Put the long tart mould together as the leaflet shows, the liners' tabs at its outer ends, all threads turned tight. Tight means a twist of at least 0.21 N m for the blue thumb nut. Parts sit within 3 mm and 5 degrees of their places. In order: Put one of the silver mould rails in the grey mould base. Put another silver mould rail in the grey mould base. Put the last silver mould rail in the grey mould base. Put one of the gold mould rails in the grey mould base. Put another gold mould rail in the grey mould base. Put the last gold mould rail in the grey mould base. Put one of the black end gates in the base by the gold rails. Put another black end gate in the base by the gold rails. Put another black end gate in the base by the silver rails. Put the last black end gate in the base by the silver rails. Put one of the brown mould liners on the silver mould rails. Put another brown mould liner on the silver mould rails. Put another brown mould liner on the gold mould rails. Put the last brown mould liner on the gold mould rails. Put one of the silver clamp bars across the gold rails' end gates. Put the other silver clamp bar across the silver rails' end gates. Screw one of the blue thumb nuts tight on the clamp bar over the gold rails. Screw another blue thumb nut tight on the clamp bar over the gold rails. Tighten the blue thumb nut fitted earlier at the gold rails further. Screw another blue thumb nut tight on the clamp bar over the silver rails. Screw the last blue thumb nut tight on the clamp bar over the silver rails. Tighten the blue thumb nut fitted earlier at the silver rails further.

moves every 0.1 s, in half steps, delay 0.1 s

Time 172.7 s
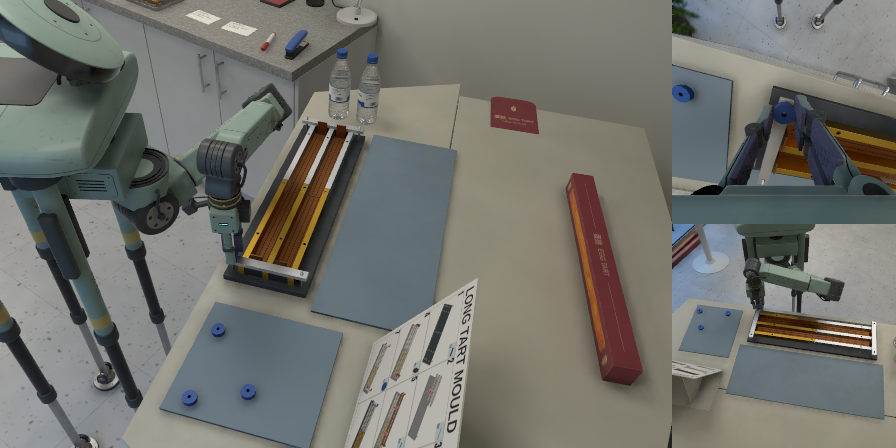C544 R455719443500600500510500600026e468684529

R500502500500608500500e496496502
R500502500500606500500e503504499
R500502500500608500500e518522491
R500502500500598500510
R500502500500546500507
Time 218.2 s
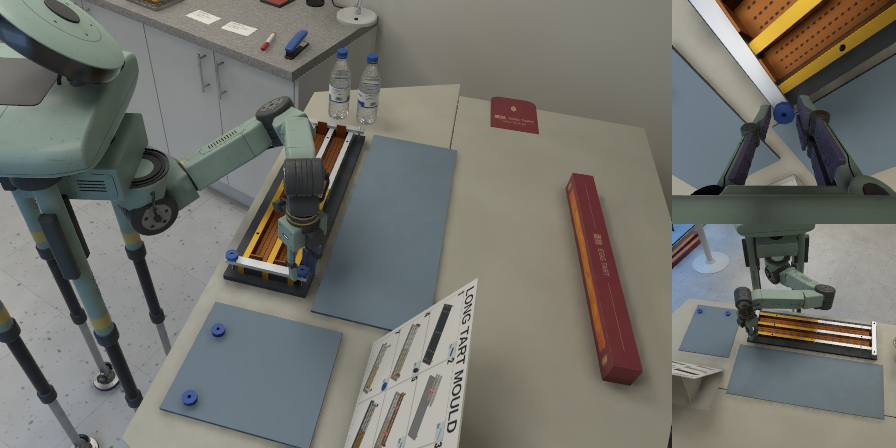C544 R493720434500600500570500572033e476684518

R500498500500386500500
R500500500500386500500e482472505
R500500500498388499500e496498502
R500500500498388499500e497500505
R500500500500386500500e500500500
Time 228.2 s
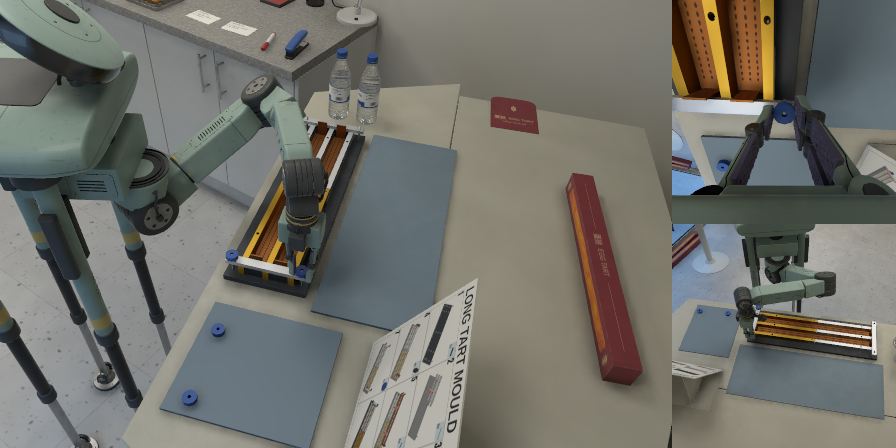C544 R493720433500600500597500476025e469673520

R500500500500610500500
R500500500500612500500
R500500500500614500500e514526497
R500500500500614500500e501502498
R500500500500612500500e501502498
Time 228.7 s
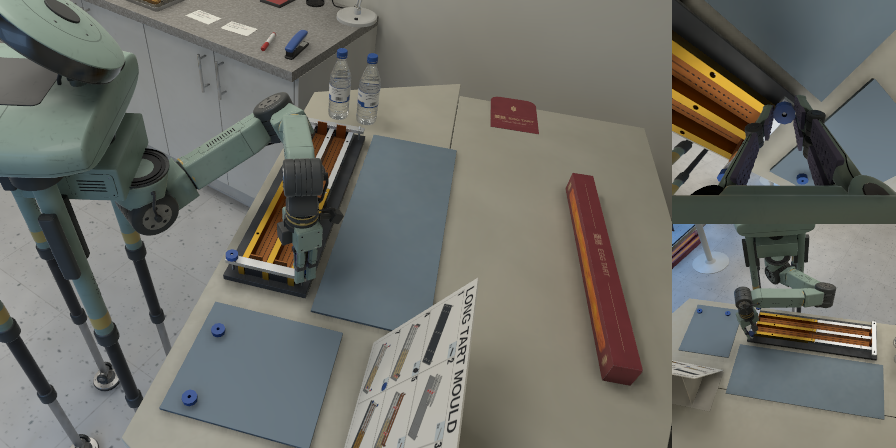C544 R493720434500600500531500405025e475683519

R500500500500612500500e500500500
R500500500500612500500e501500498
R500500500500614500500e500500500
R498500499500614500500e499496497
R498498499500612500500e502500497
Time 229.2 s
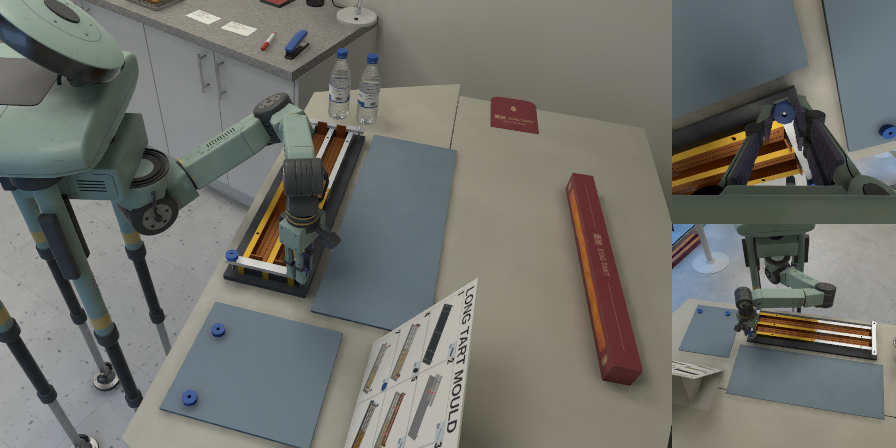C544 R493720434500600500434500425025e475684519

R498498499500614500500e499496497
R498498499500608500500e502502497
R498498499500594500500e498492496
R498498499500576500500
R498498499500566500500e505508496
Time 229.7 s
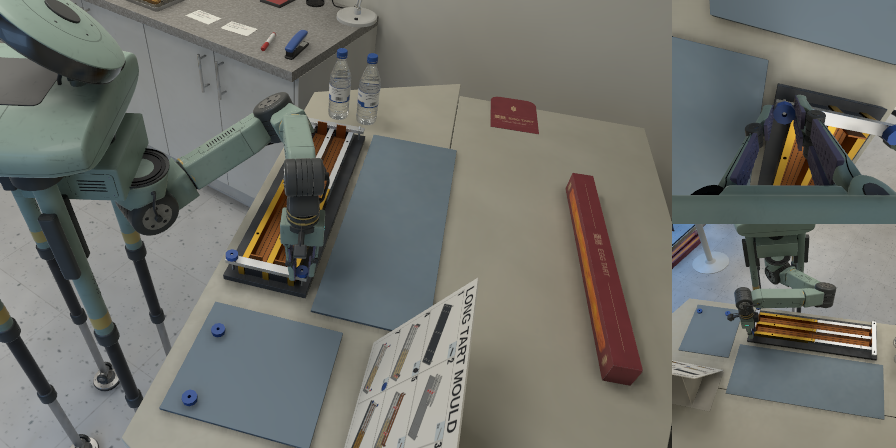C544 R493720434500600500401500511025e475683519

R498498499500564500500e497494501
R498498499500566500500e497494501
R498498499500564500500e497492501
R498498499500564500500e497492501
R497498501500564500500
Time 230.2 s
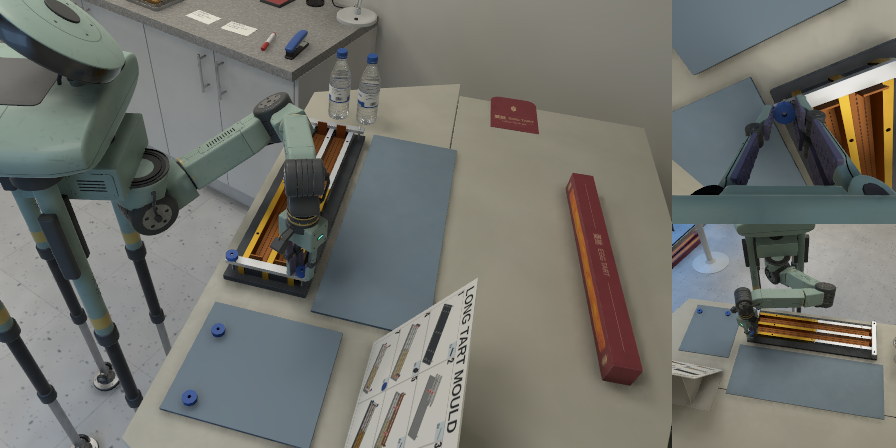C544 R493720434500600500424500565025e475683519

R497498501500564500500e500502500
R497498501500566500500e497496501
R497498501500566500500
R497498501500566500500e500500500
R497498501500564500500e494490501
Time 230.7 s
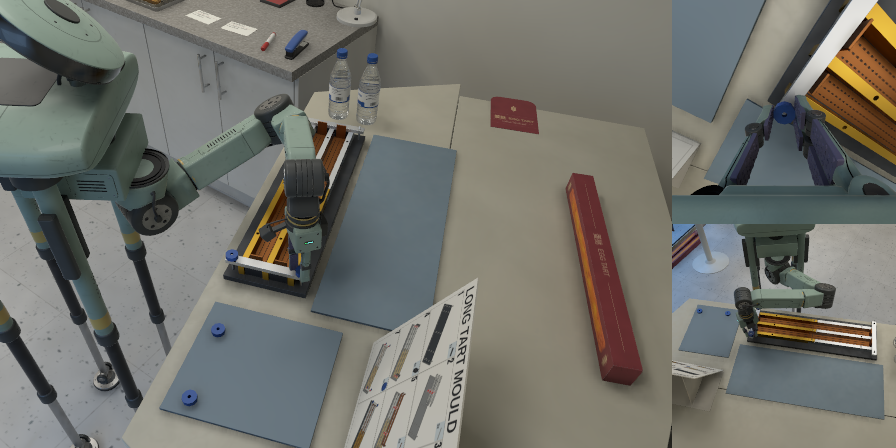C544 R493720433500600500475500597025e476684518

R497498501500562500500
R497498501500566500500e502504501
R499498502500566500500e496494502
R499498502500566500500e499500502
R499498502500562500500e496494502
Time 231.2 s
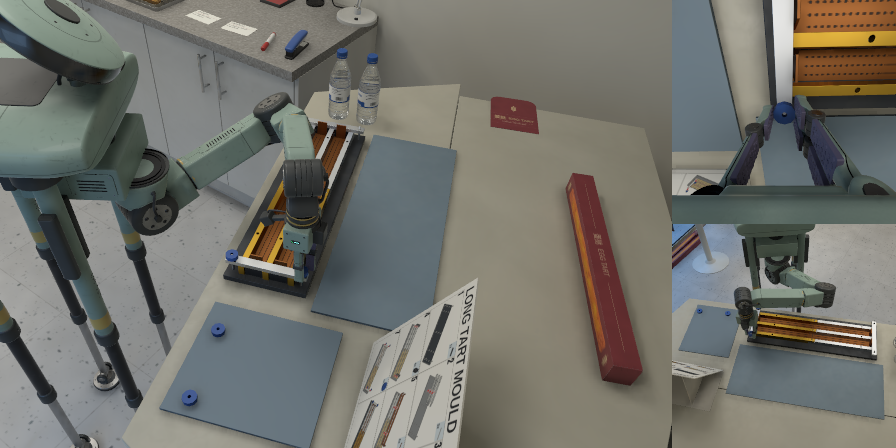C544 R493720433500600500533500594025e475683519

R499498502500548500500e494488501
R500500500500486500500e503506499
hold
hold
hold
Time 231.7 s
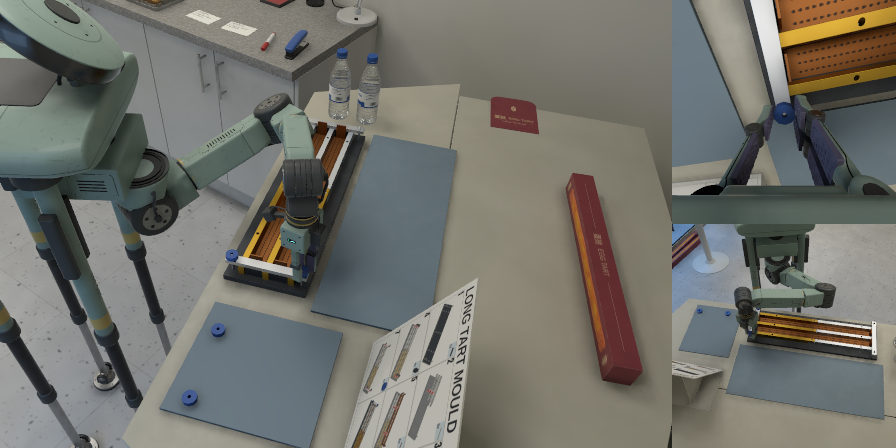C544 R493720433500600500544500590025e476684519

hold
R500500500500512500500
R500500500500528500500e497496501
R500500500500538500500e493488503
R500500500500540500500
R500500500500542500500e506510499
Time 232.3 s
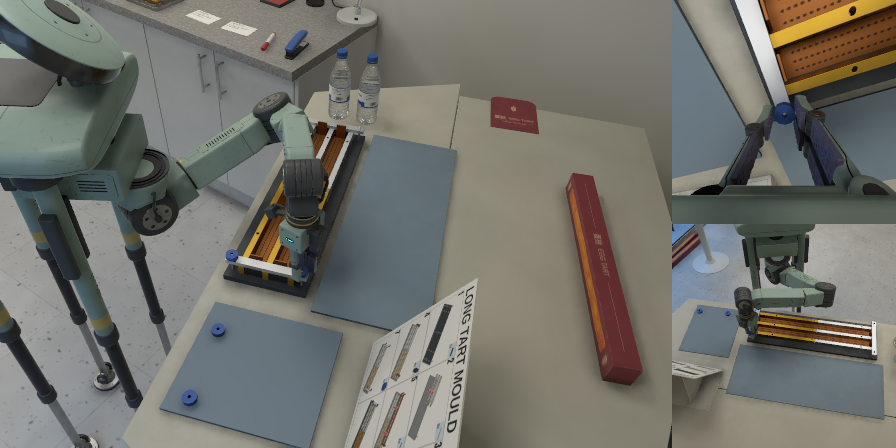C544 R493720433500600500557500582026e475683519

R500500500500542500500
R500500500500540500500
R500500500500538500500
R501500498500526500500
hold
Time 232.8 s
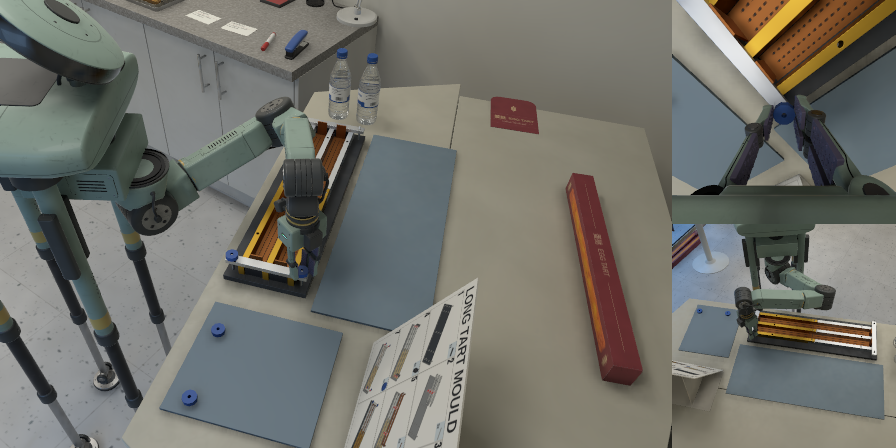C544 R493720434500600500581500558026e477686518

hold
R500500500500502500510
R500500500500502500507
hold
hold
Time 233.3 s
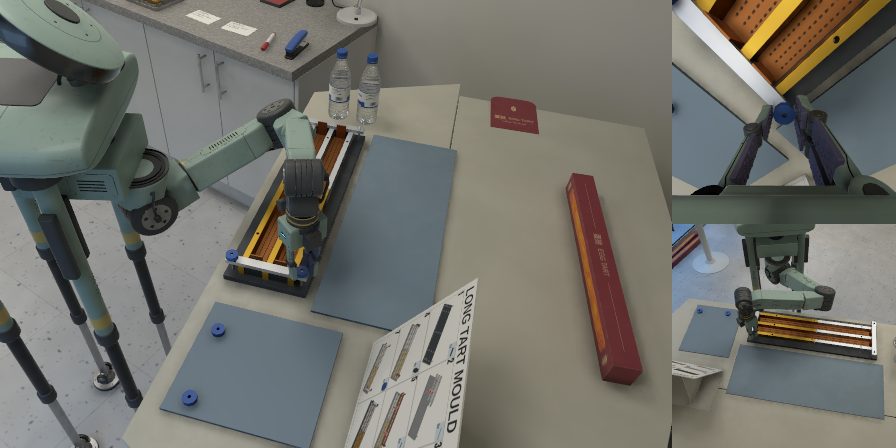C544 R493720434500600500584500555031e477687518

hold
hold
R500480500500496500500
R497462501500488500500
R489464502500464500500
R483478503500440500500e473456511
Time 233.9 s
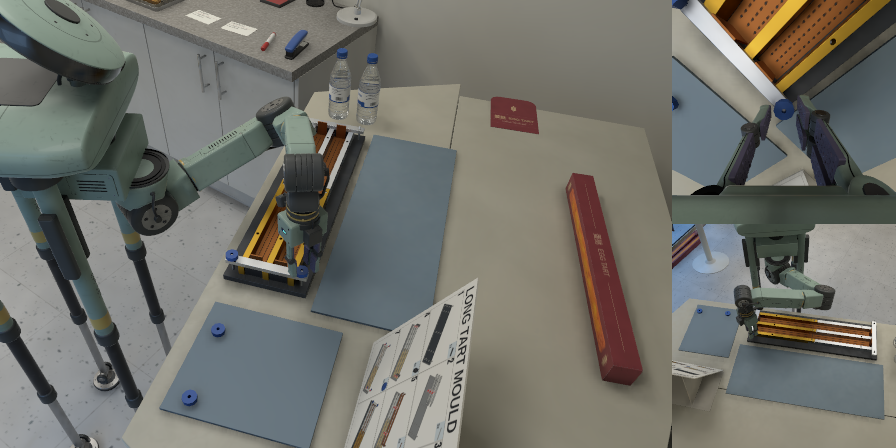C544 R493716434500600500582500558033e477684517

R481486504500422500500e466450515
R479492505500416500500e463452516
R478496507500414500500
R478498507500414500500e478478512
R478500507500414500500e491496510
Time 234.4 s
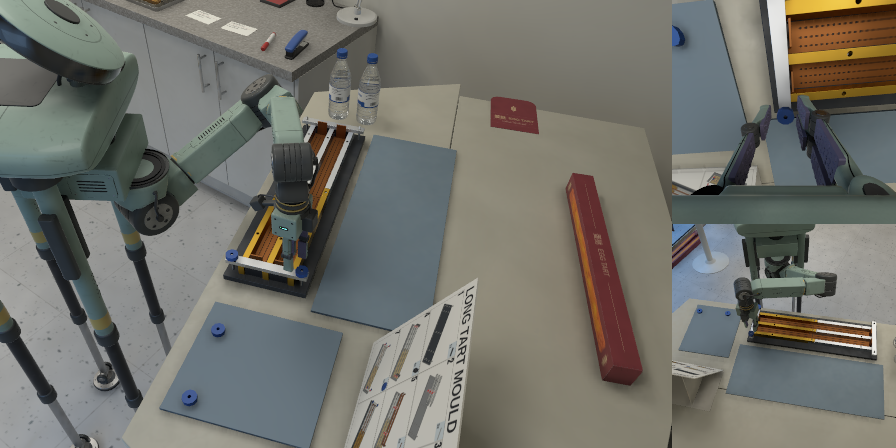C544 R488712435500600500526500596033e468672521

R479500505499412502500e493500510
R479500505499412502500e497504508
R478500504500414500500e494502508
R478500504500416500500e494502508
R477500506500412500500e494502508
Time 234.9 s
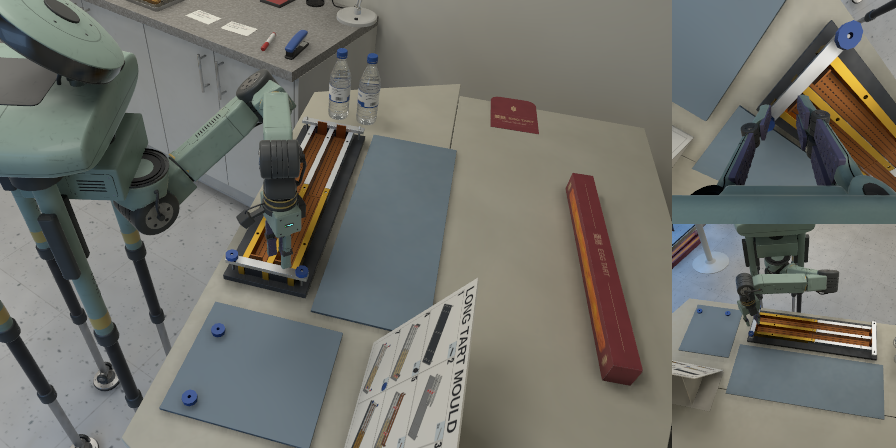C544 R482712436500600500449500586033e466672523

R478500507500414500500e490496508
R479500505500414500500e493498507
R478500504499414502500e493498507
R479500505499414502500e496502507
R478500507500412500500e497506508
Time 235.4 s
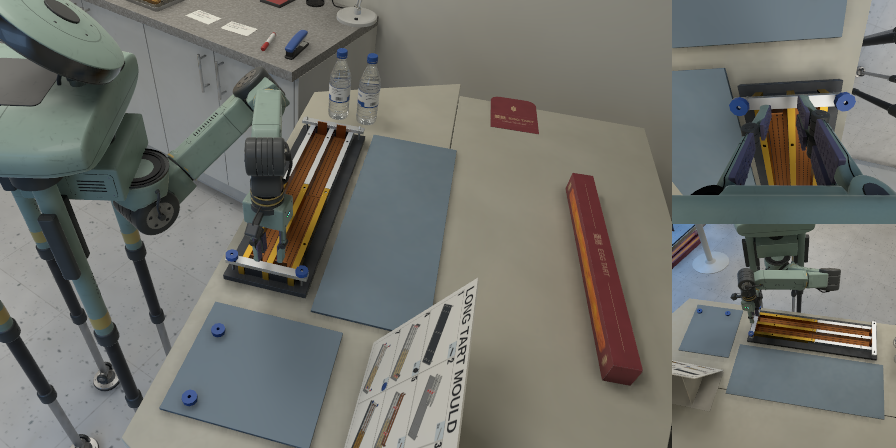C544 R476712438500600500403500524033e464671525

R477500506500412500500e496504507
R477500506500412500500e488492507
R479500505500412500500e491494506
R479500505499414502500e498506506
R478500507499416502500e491500506
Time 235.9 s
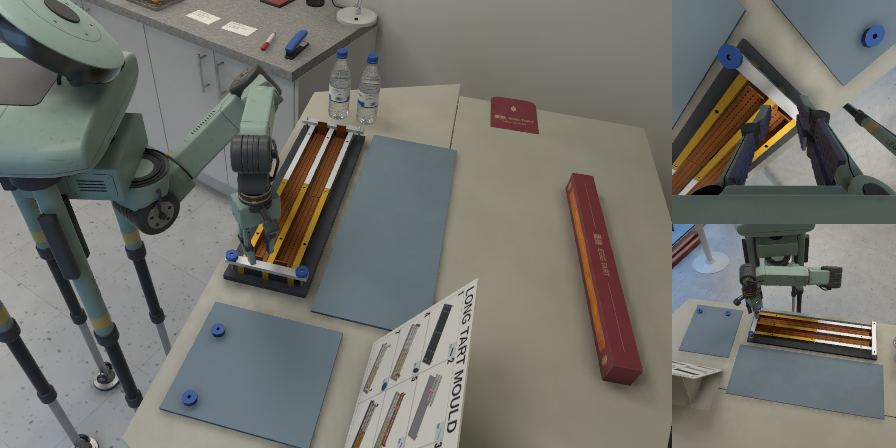C544 R470712439501600500417501445033e462671527

R478500507500414500500e491498506
R478500504502414501500e498502503
R478500504501412503500e494498506
R479500505499412502500e488494507
R478500507500414500500e490496508
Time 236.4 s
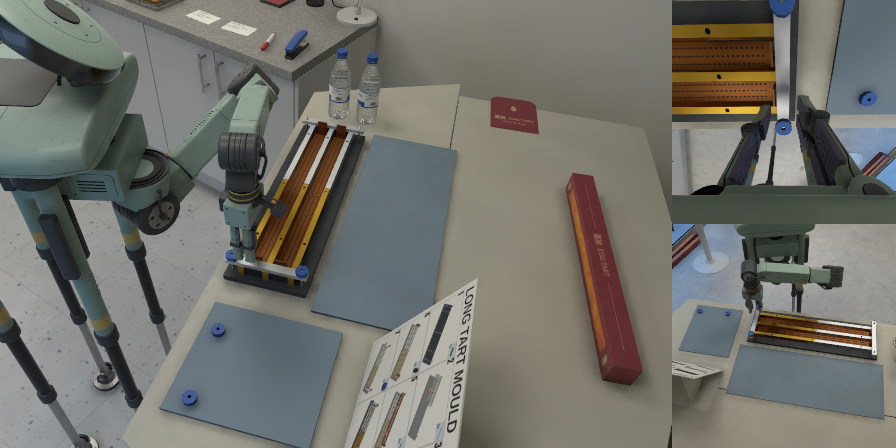C544 R464712441500600500481500402033e460671529

R477500506500414500500e491498506
R478502504500412500500e492498504
R479502505500414500500e488494507
R479502505500416500500e491496506
R479504505499424502500e483492508
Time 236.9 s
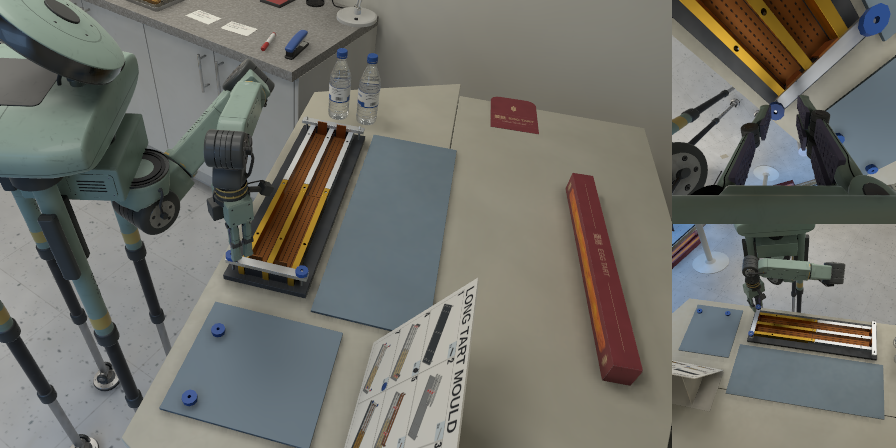C544 R458712442501600500558499418033e457670531

R485512504499444502500e476486508
R491518503502464501500e478484507
R497518501
R500516500500496500500
R500520500
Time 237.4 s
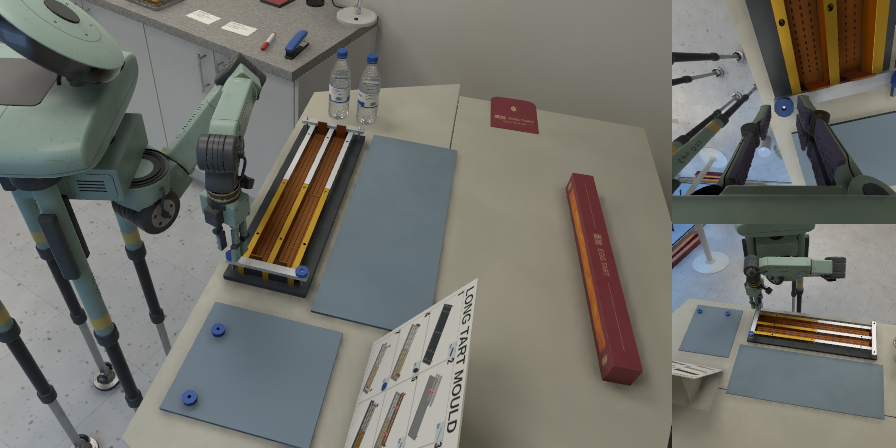C544 R455716443500600500587500451033e453667533

R500524500
R500518500
hold
hold
hold
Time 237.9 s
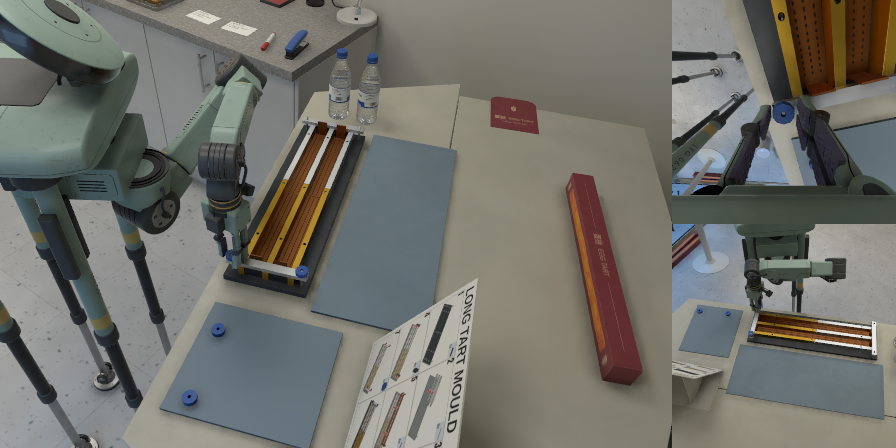C544 R455720443500600500587500451033e453668533

R500500500500500500467
hold
hold
hold
hold
hold
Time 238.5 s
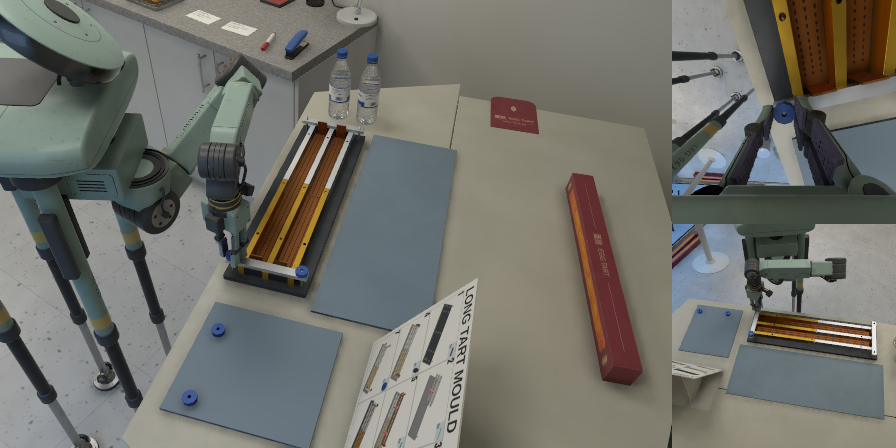C544 R455720443500600500587500451026e453668533

hold
hold
R503500499500526500500
R503500499500570500500e551550493
R503500499500600500500
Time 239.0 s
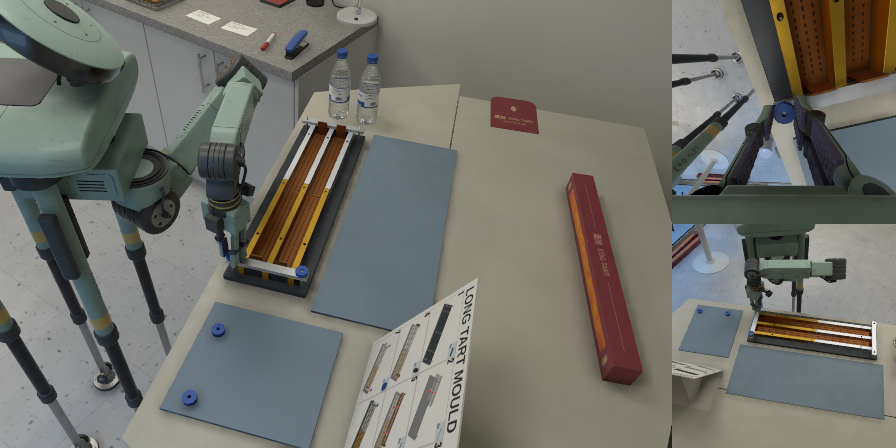C544 R455720443500600500583500445026e454669533

R501500498500612500500e573580477
R501500498500612500500e552560480
R501500498499614502500e524528490
R502500497499616502500e504504498
R502500497500616500500e500498500
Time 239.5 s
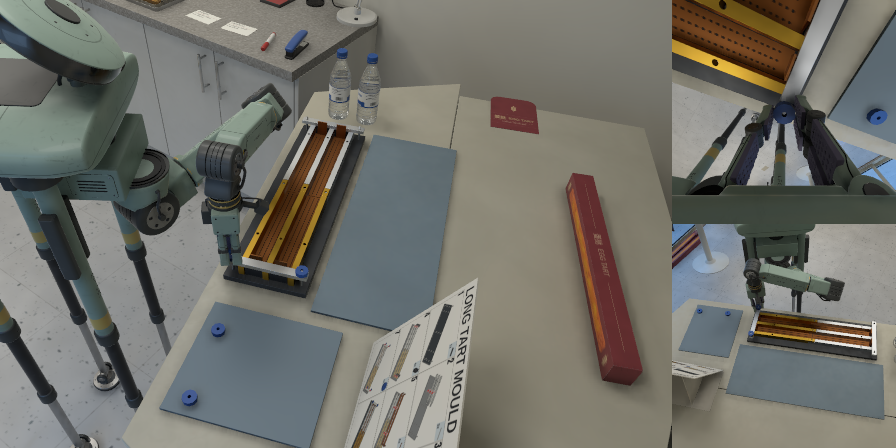C544 R455720444500600500502500400026e468684529

R502498497498616499500e498498499
R502498497498616499500e500500500
R501498496498616499500e500498500
R501498496497614501500e497496501
R501498496499612502500e497494501
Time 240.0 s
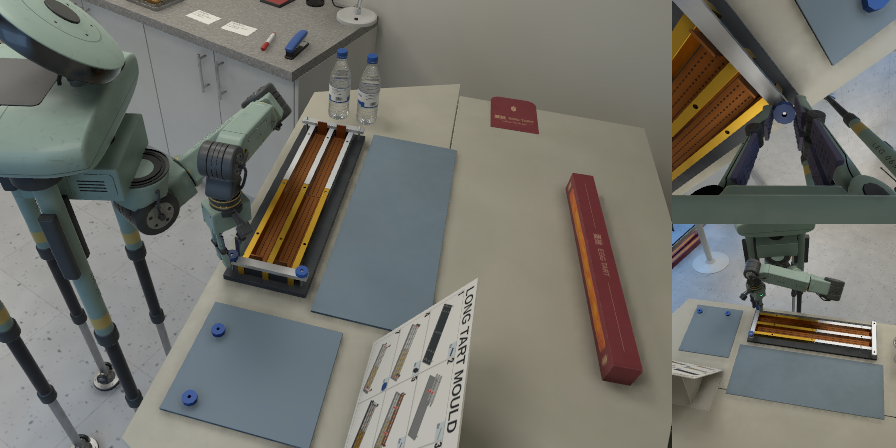C544 R455720444500600500414500450026e467684529

R501498496499614502500e500498500
R499498497497606501500e506510494
R499498497497588501500e506510499
R498498496499562502500e504502498
R498498496500542500500e497492501
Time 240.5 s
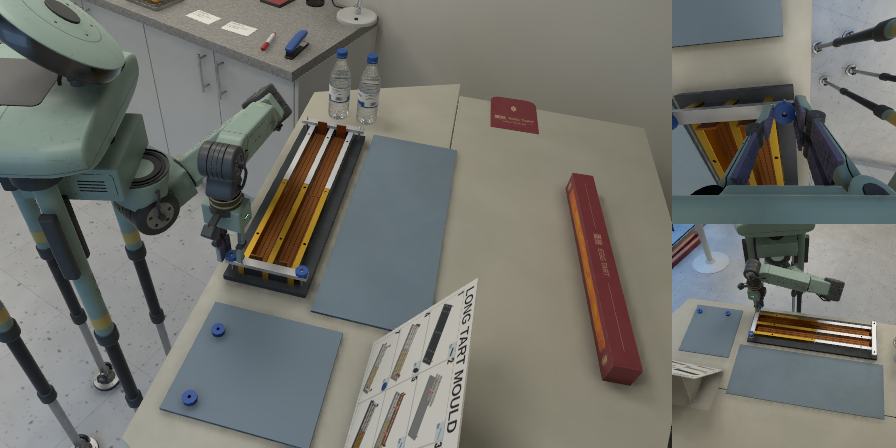C544 R455720444500600500408500540026e468684529

R498498496499528502500e493490503
R499498497499524502500
R499498497499524502500
R499498497500524500500e509508494
R498498496500522500500
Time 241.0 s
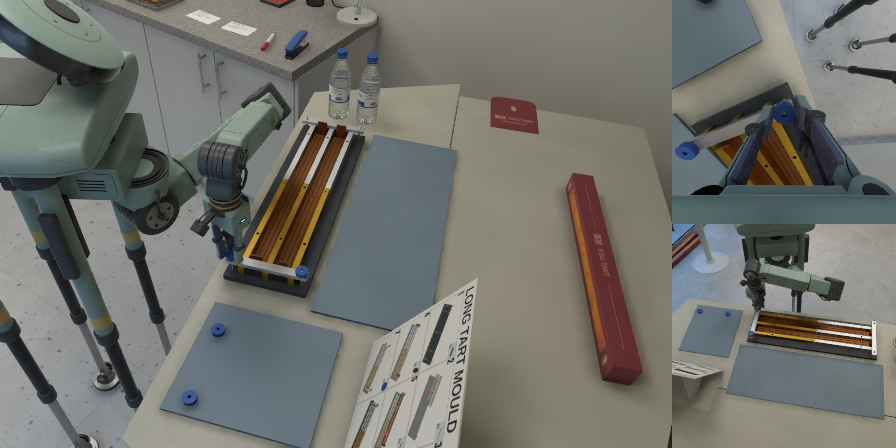C544 R455720444500600500423500564026e468684529

R499498497499522502500e497498501
R498498499499524502500e492492504
R498498499500524500500e496494502
R498498499500524500500
R498498499500522500500e501500498
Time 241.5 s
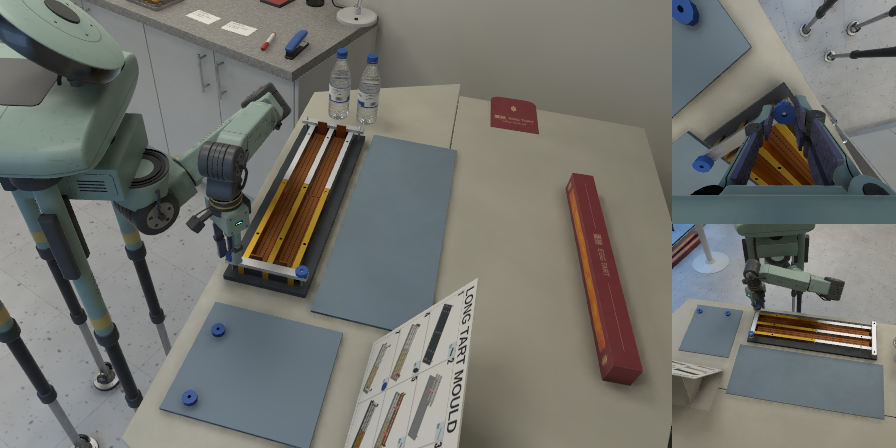C544 R455720443500600500437500578026e467683529

R498498499500522500500e495492504
R498498499500524500500e493490503
R498498499500524500500
R498498499500524500500
R498498499499524502500e511512495
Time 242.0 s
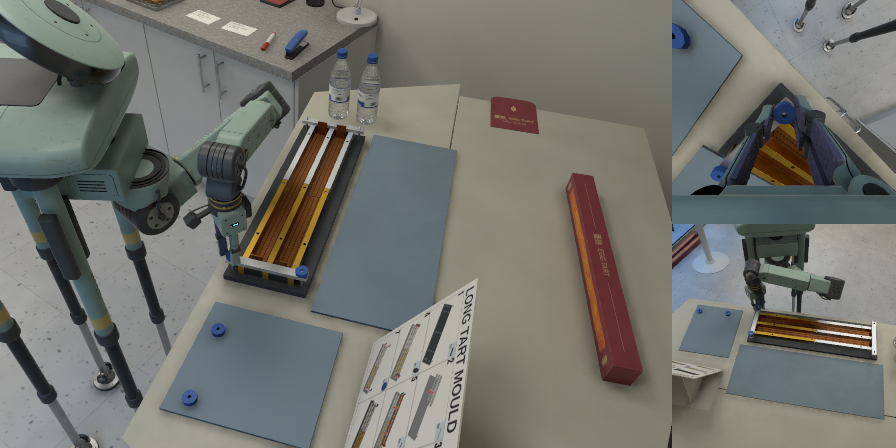C544 R455720443500600501454500589025e467683529

R498498499499524502500e503504499
R498498499500524500500e496494502
R498498499500522500500e493492503
R498498499500524500500
R498498499500524500500
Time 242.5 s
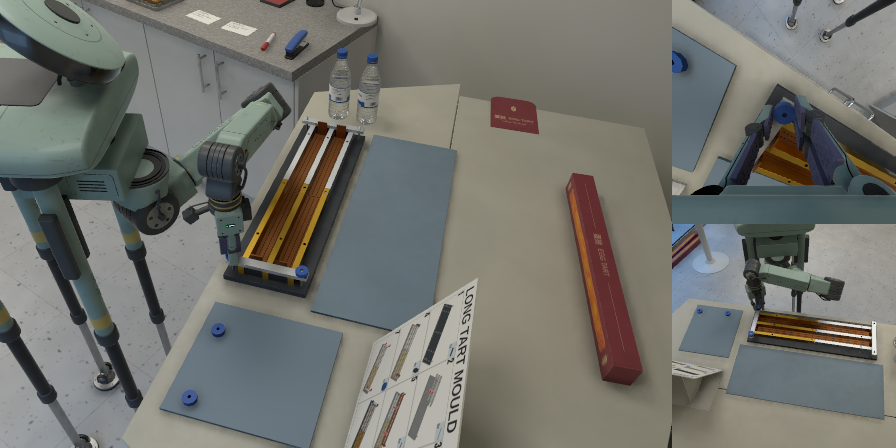C544 R455720443500600500473500596025e467683529

R498498499500522500500e511510495
R498498499500522500500e501498498
R500500500500496500500e500500500
hold
hold
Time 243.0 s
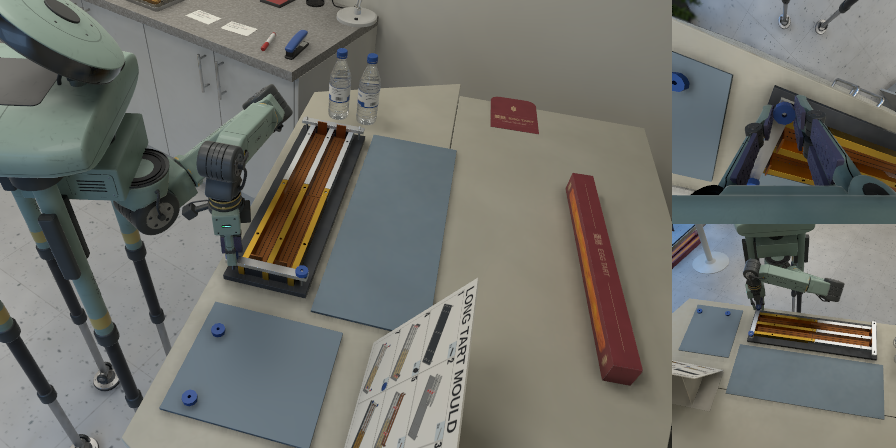C544 R455720443500600500485500599025e468685529

hold
hold
R500500500500514500500e493492503
R500500500500530500500e491490503
R500500500500538500500e500500500
R500500500500540500500e503502499
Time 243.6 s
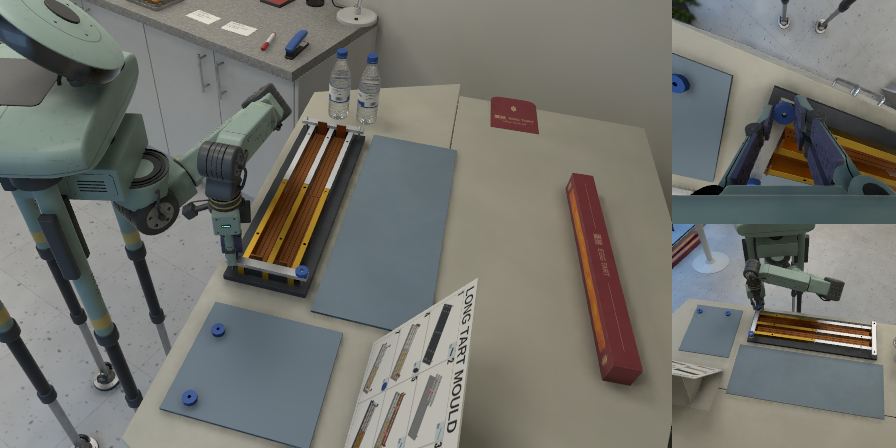C544 R455720443500600500492500600025e467684529

R500500500500540500500e497496501
R500500500500540500500
R500500500500540500500e503504499
R500500500500538500500e493492503
R500500500500524500500
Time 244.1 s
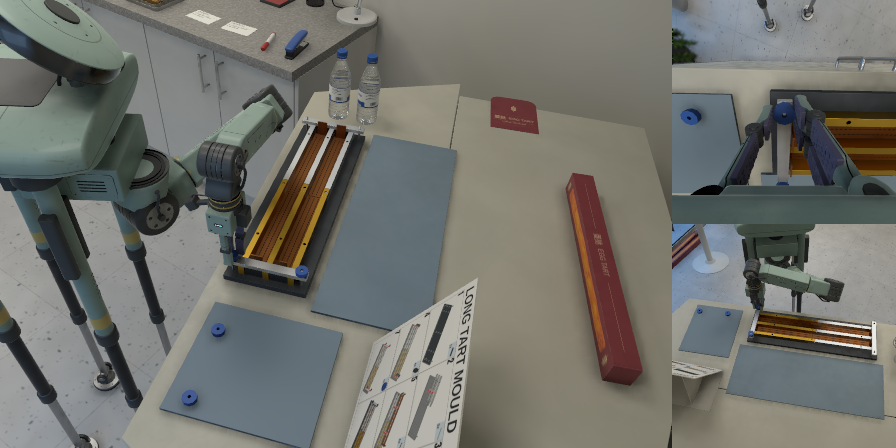C544 R455720443500600500527500596026e468684529

R500500500500510500500
hold
hold
R500500500500502500510
R500500500500502500507
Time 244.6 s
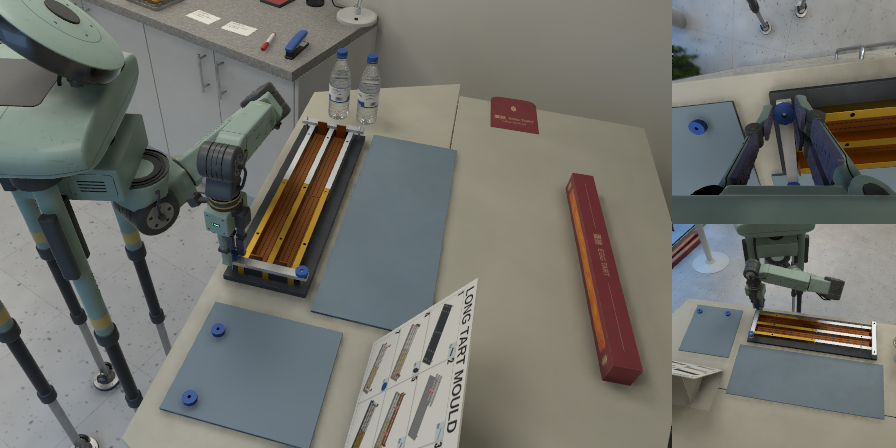C544 R455720443500600500536500593026e467683529

hold
hold
hold
hold
R501478498
R500460490500494500505
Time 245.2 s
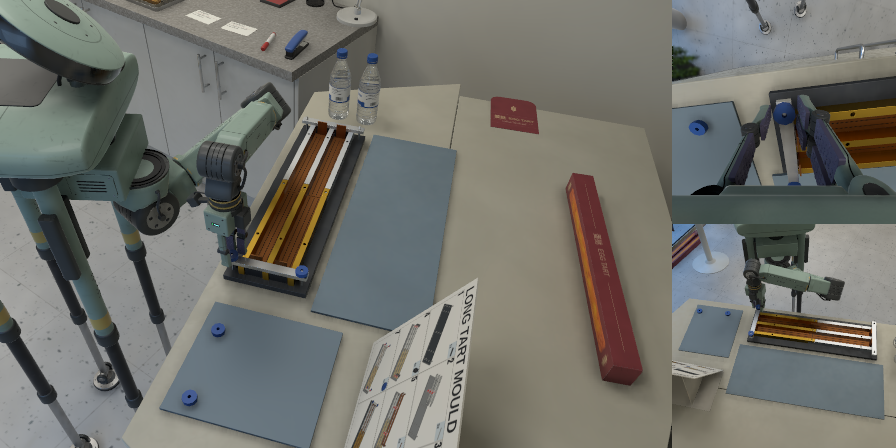C544 R455720443500600500537500593033e467683529

R497462462500476500500e492438468
R497474430500454500500e496418445
R496488403500434500500e525436413
R493496385498422499500e552466383
R493502382498420499500e563492371
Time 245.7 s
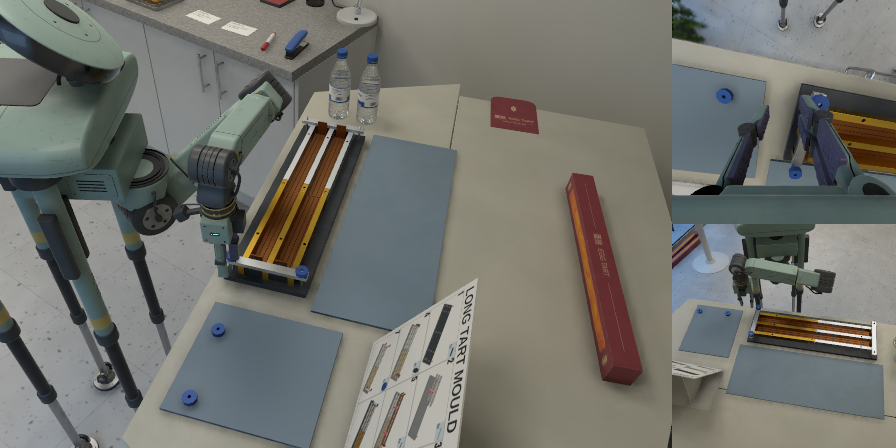C544 R454712427500600501500499600038e468669517

R493506389498424499500e559510373
R493524411498440499500e549526398
R494542433498456499500e543540423
R499552466497476501500e536554457
R499552487e526546484
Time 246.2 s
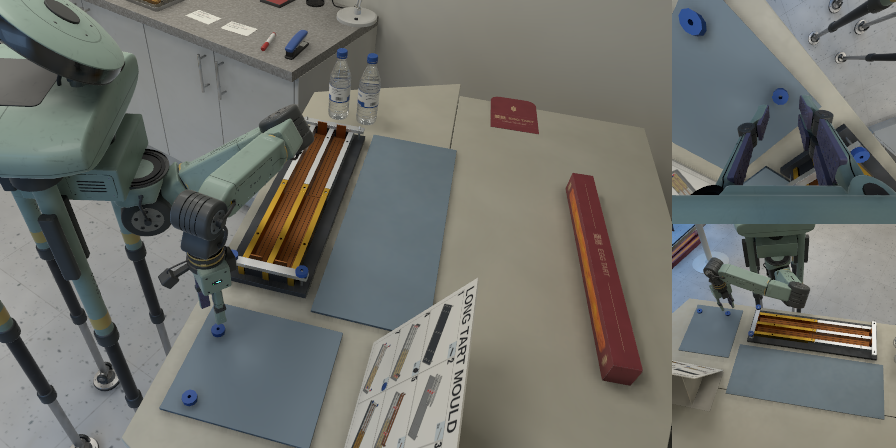C544 R452718403500600501448499585038e482672488

R498534499e511524498
hold
hold
R502500501
hold
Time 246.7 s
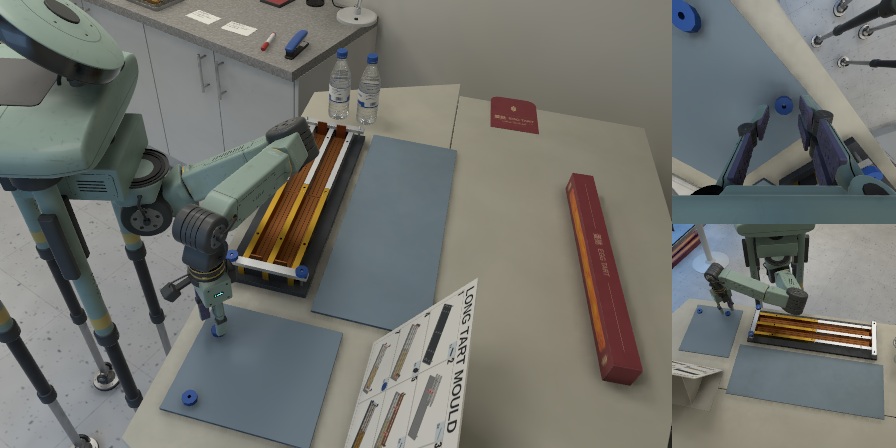C544 R452724403500600500447500584038e486678486

hold
R500516500
R502532501
R502536501
R500528500
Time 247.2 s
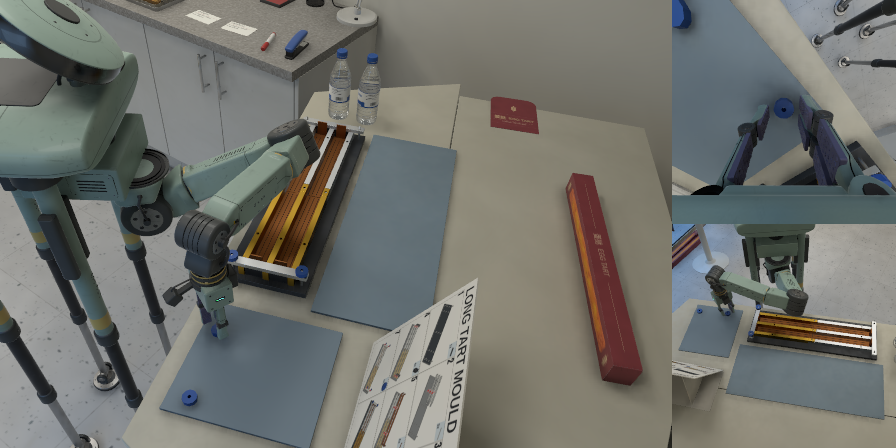C544 R453728403500600500447500585038e486679486

R500516500
hold
hold
R500498500500500500462
hold
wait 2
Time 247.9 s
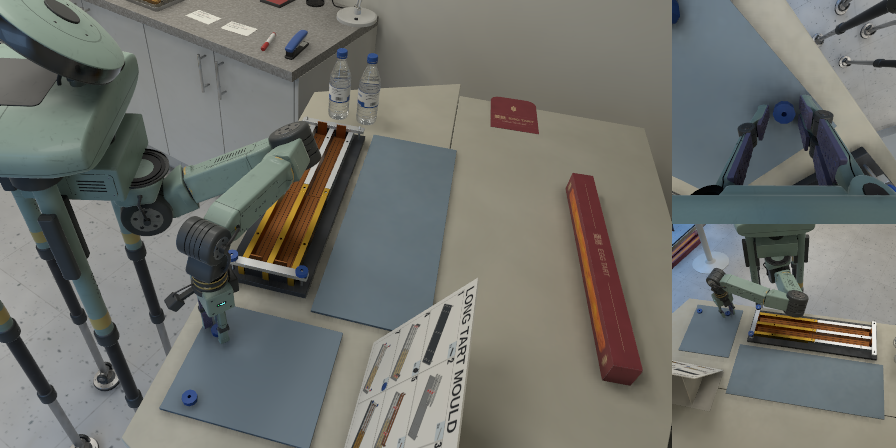C544 R453731403500600500447500585038e487681486

hold
hold
hold
hold
hold
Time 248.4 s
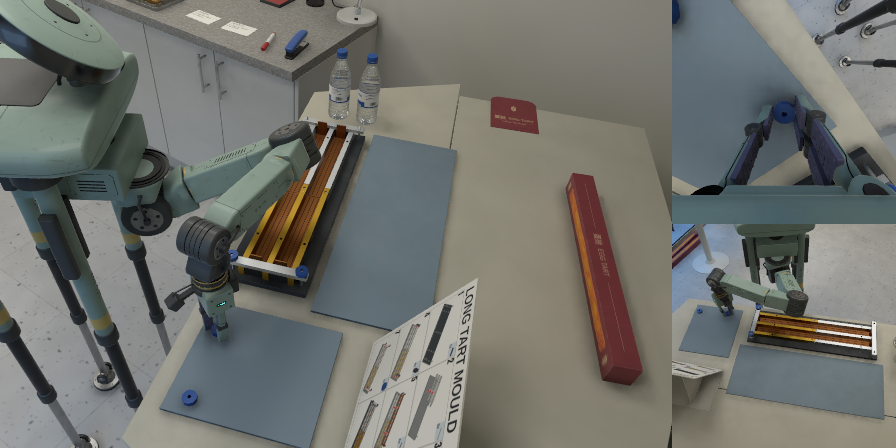C544 R453731403500600500447500585026e487681486

hold
hold
hold
R500478500
R500452500
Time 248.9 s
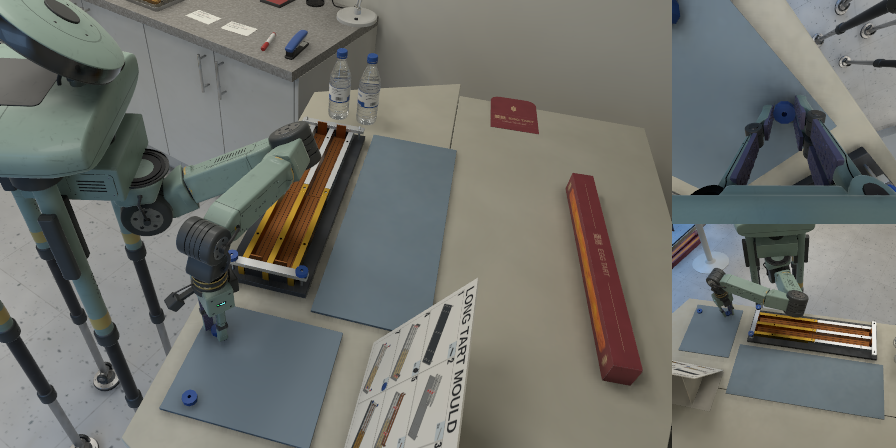C544 R453731403500600500447500585026e487681486

R499430504501496498500
R503418514501488498500
R509432540500464500500
R516456569500438500500
R522480589500420500500
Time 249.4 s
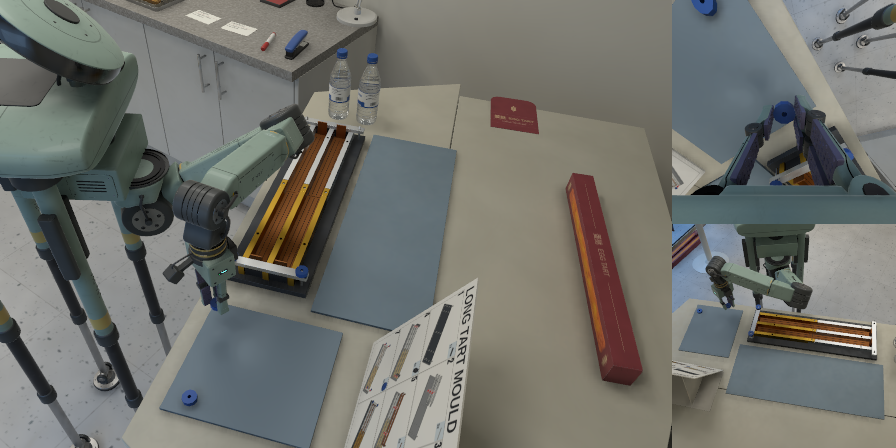C544 R454713409500600500432501573026e483673490

R523494595502414501500e457502606
R522500599502412501500e458520605
R522500597502414501500e445512603
R523500598502412501500e425500604
R522500597502412501500
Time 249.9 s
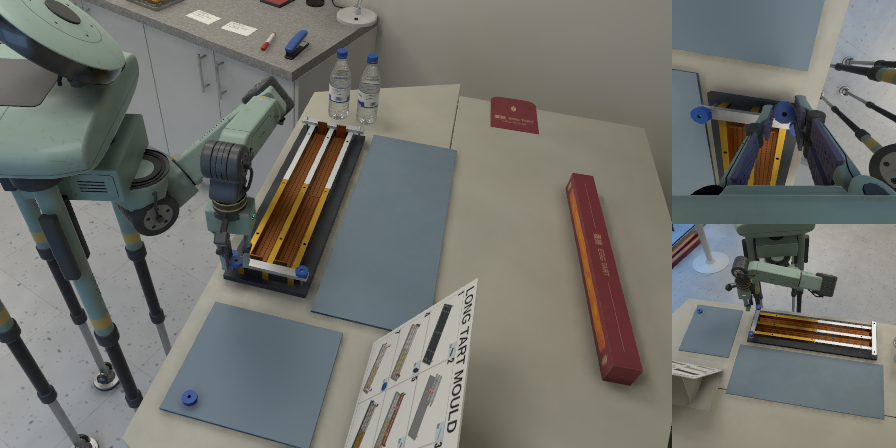C544 R460711434500600499400500503026e470673519

R523502598502412501500
R523500598502412501500
R522500597503412499500
R522500599503412499500
R522500599501412498500
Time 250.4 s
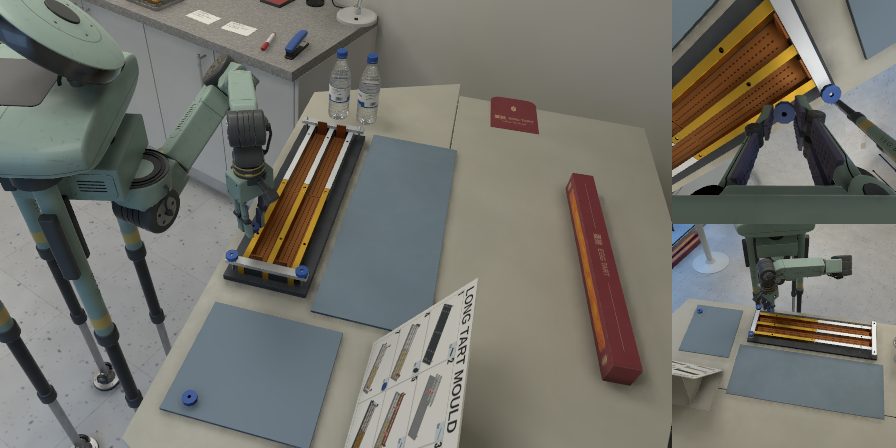C544 R466712461500600500430500428026e444673543

R523500595500414500500
R523500598502412501500e415510529
R523500598502412501500e433520525
R524500596503414499500e431508516
R523500595503414499500e434504511
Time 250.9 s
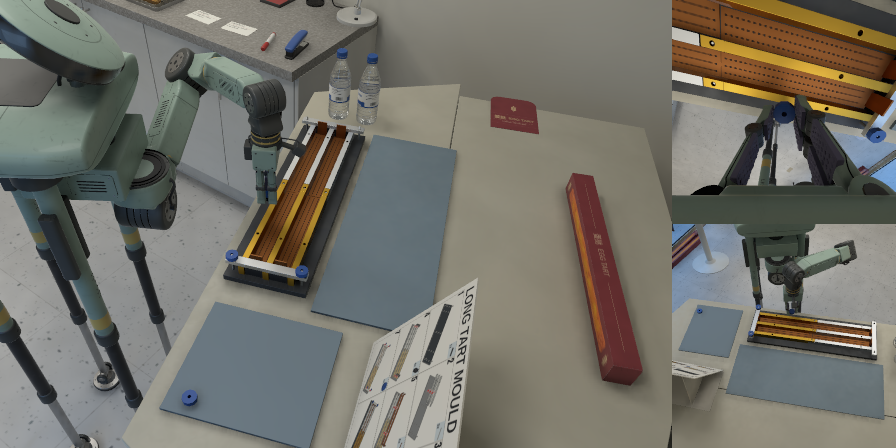C544 R472712487500600499504499400026e418676553

R523500598503412499500e438500506
R525500599501412498500e449504504
R524500596501412498500e457498500
R523500595502414501500e468500500
R524500596502416501500e482506502
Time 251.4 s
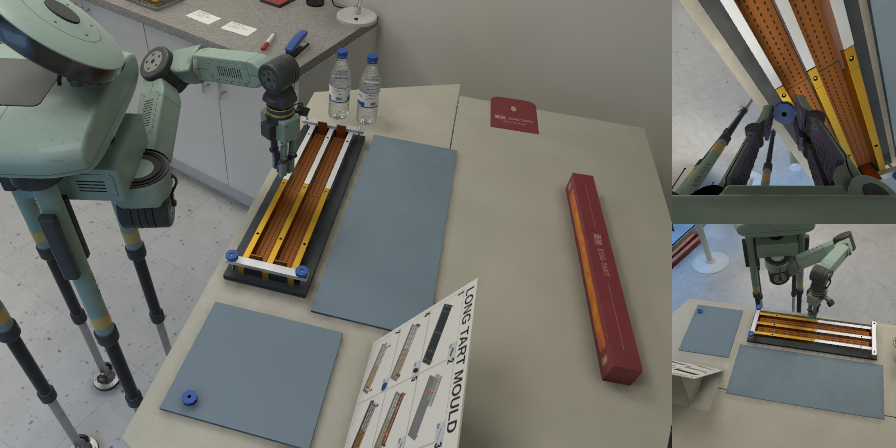C544 R478712513500600499576499435026e403677555

R526500597501414498500e486508503
R524500596503414499500e488500499
R523498598503412499500e497500501
R524500593503414499500e503498499
R526500594501412498500e509500501
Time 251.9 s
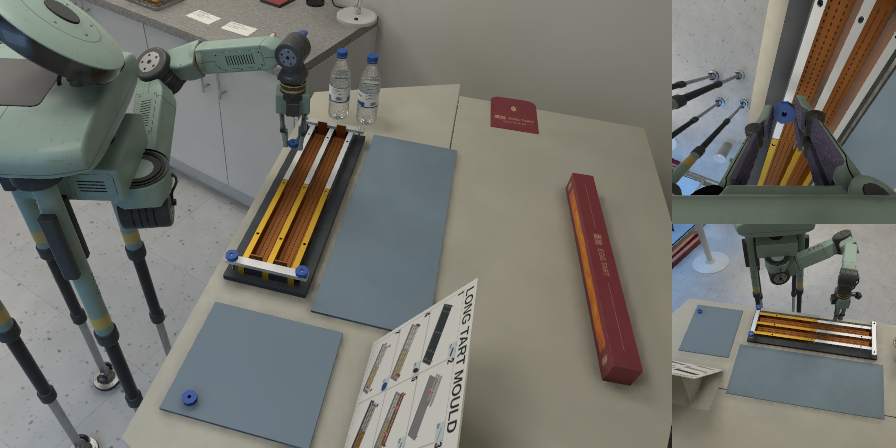C544 R484711539500600499599500510026e399678555

R526500597501412498500e518504502
R526500597503412499500e523502501
R526502594502414501500e526496498
R526500597502414501500e532502500
R525500592503418499500e539500500
